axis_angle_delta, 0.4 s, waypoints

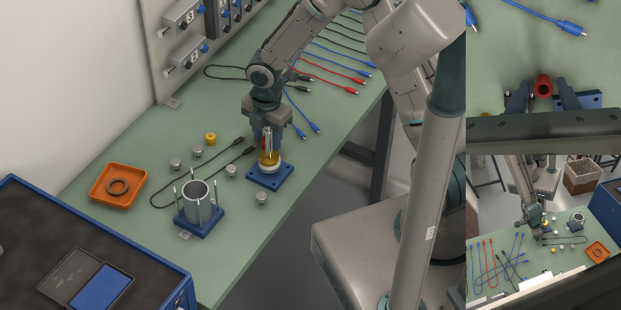R 484 187 22, 0 0 -100, -85 -53 1, 42. Base. Camera -678 629 1336, 65 -20 -74, -34 -94 -5

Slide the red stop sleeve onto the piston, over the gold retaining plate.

position: 0.0 0.0 0.8; gripper: 0.0
base: 0.0 0.0 0.0
